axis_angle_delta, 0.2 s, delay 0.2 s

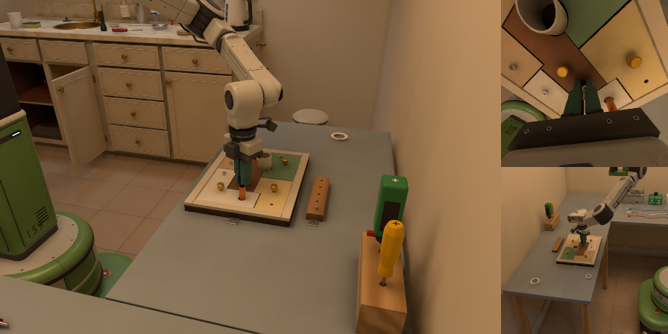R 669 57 42, 0 0 -100, 87 -50 0, 10. Base. Camera 918 -781 560, -23 84 -48, 96 26 0

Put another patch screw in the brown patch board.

position: 0.0 0.0 -0.3; rotation: -0.14 -0.99 0.02 0.1; gripper: 0.0
base: 0.0 0.0 0.0
